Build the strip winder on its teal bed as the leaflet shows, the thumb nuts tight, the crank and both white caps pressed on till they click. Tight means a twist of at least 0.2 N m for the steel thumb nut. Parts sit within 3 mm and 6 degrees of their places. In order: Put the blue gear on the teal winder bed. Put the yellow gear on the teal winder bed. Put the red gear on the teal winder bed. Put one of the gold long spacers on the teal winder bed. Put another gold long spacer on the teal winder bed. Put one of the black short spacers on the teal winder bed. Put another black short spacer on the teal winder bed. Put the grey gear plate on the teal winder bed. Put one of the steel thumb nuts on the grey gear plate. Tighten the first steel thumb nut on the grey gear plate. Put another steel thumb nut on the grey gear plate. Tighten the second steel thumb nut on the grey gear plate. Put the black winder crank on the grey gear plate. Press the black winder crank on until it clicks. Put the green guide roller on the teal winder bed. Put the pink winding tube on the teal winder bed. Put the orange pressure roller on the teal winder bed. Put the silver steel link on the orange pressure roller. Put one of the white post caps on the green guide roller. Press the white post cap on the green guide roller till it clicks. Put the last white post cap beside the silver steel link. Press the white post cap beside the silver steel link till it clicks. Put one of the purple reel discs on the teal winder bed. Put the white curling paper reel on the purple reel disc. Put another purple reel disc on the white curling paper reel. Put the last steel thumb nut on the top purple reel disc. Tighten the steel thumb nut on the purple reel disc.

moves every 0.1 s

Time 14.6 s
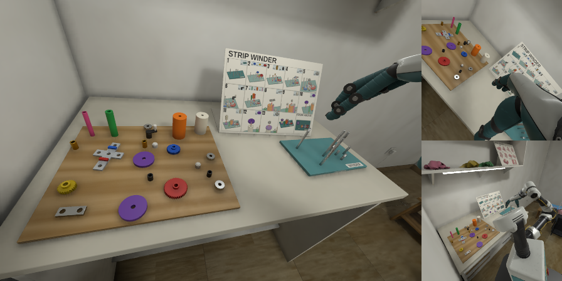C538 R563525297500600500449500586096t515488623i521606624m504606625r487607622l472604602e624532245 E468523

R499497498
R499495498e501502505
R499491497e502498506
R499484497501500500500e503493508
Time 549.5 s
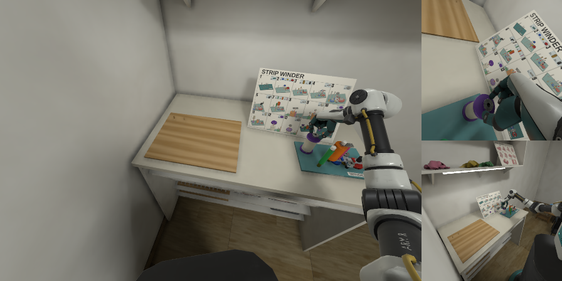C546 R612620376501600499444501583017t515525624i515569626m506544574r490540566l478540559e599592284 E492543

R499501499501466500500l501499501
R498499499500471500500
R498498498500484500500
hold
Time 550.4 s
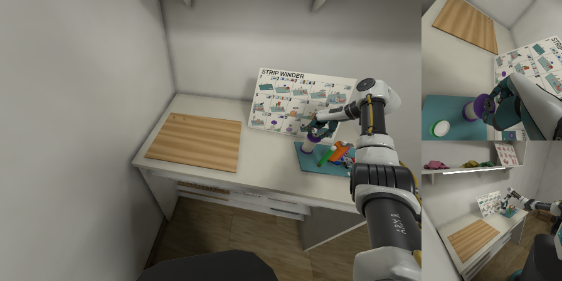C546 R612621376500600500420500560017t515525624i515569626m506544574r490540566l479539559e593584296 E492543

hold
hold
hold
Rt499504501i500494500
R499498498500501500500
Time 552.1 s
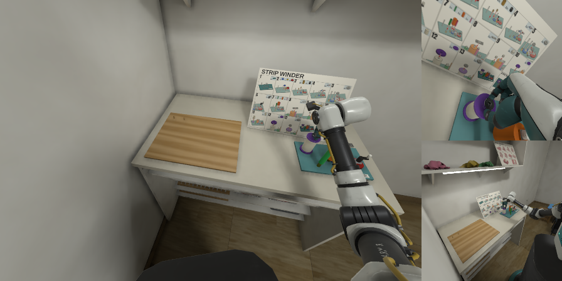C546 R612621375499600500555500584010t514530624i515564625m506544566r490540558l478540553e592605280 E492543

R498498499499557499500m500500497r500501498l500501498
R498498499499557499500
R497498500499557499500t504517495m500501498r500501499
R498498500499555500500
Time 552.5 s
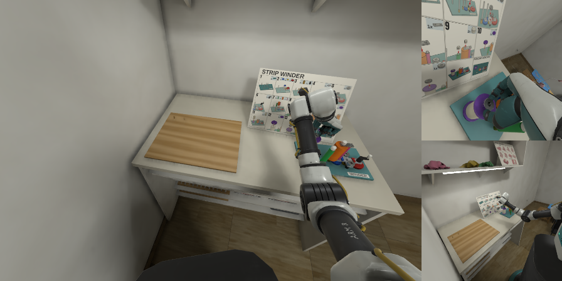C546 R612621375499600501598500519010t514529624i515564625m506545564r490541557l478541552e572605295 E492543

R498497500499549500500
R498497500499544500500t505518495m500500499r500501499l500501499
R498497500499531499500
R498497499499515499500
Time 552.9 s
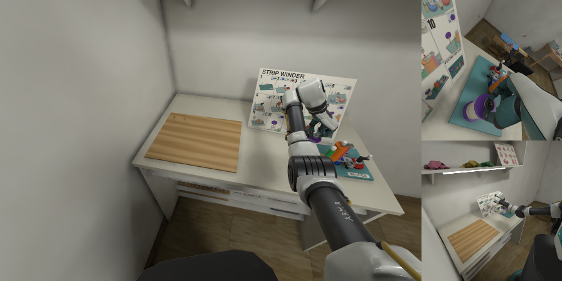C546 R612621375500600500594500466011t513529624i515563625m506545563r490542556l478542551e564592308 E492543

hold
hold
Rt505517495i502484495r499501500
R498497500500498500500t503508498i501492498
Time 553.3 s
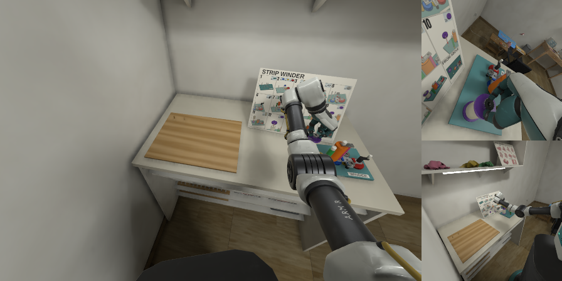C546 R612621375500600500594500465011t514529624i515563625m506545562r490543556l478542551e563591309 E492543

R498497500500494501500t499500500i500501500r500499500
R499496500500480501500t499497500i500502500r501499500
R499494499499466500500t500496500i501503500
R499494498499458500500
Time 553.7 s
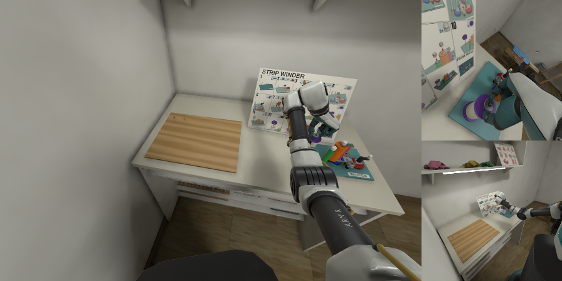C546 R612620375500600500600500498016t514525624i516567626m506545562r491542556l478542551e566598304 E492543

R499496498500452500500i500502500
R499497499501446500500m500499505r500499504l500499501
R499498499500444500500t501500500m500498507l501498505
R499497499500444500500m500499509r499499507l500498504
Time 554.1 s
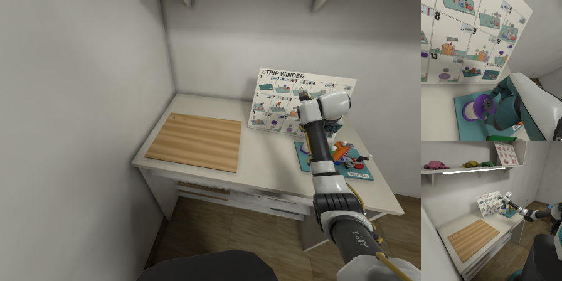C546 R612620375501600499573500568017t514524624i515569626m506543568r491541560l478540553e580607289 E492543

R499498499500445501500m500500505l501498506
R498497499500446501500m500501504r500500504
R499497499501448502500m500500502r500500502l501500504
R499497499501450502500m500500502r500500502l500500502
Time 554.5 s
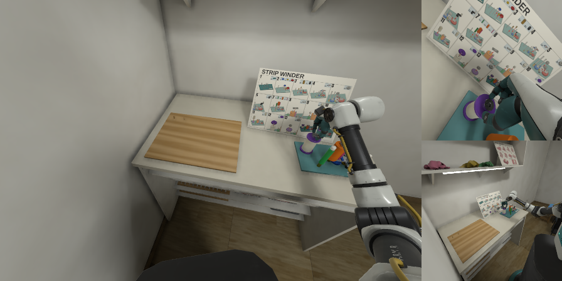C546 R612620375501600499505501600017t515524624i515569626m506543573r490540565l479539559e598601278 E492543

R500498499501453501500
R500498499500455501500m500500501
R500498499500458501500
R500499500500462501500
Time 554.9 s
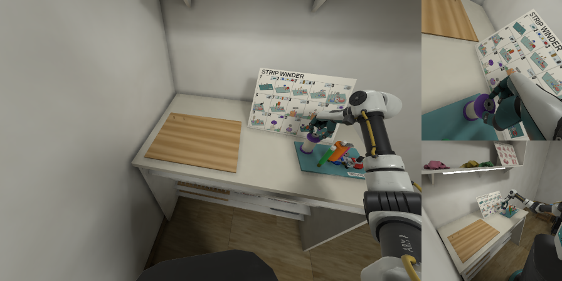C546 R612620375501600499445501583017t515524624i515569626m506543574r490540566l478539559e600592283 E492543

R499501499500465501500
R498500499501470501500
R498499498501482500500
hold
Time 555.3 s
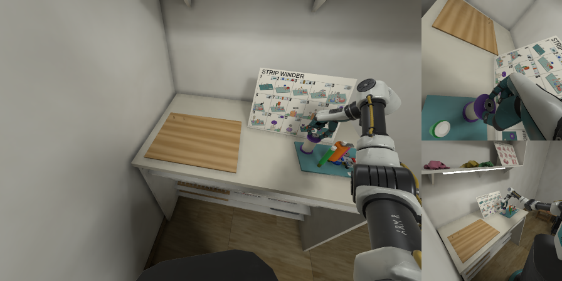C546 R612621375500600500420500560017t515524624i515569626m506543574r490540566l478539559e594584295 E492543

hold
hold
hold
R498498499500501500500t501502500i500497500
R498498498500502500500t500505500i500494500
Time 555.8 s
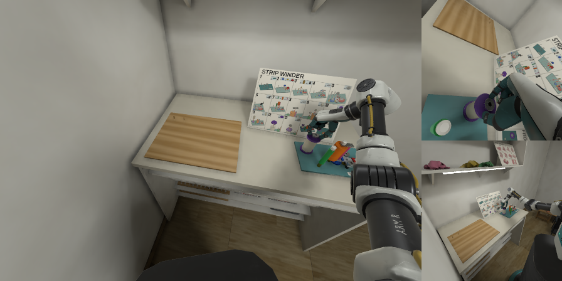C546 R612621375500600500420500560017t515524624i515569626m506543574r490540566l478539559e594584295 E492543

R498498498500502500500
R500498498500505500500t500504500i500494500
R500498498500517500500t501506499i501492498
R500498498500529499500t502519494i503481493m500500498r500500498l501501498
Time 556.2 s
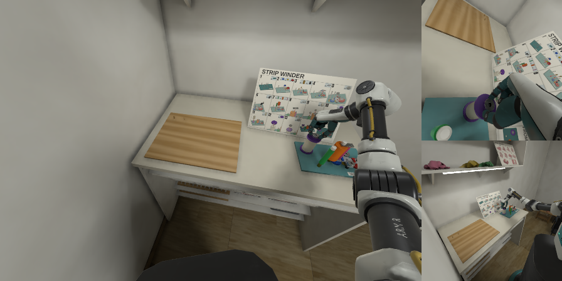C546 R612621375500600500428500569012t515528625i515565626m506543574r490540566l478539559e596587291 E492543

R500499498500536499500t503530488i505470486m500500497r500500497
R499498498500541500500t504532486i506468484m500500497l501500497
R499498498500544500500t504532486i505467484m500500497r500500497l500500498
R499498498500545500500m500500497r500500497l500500498
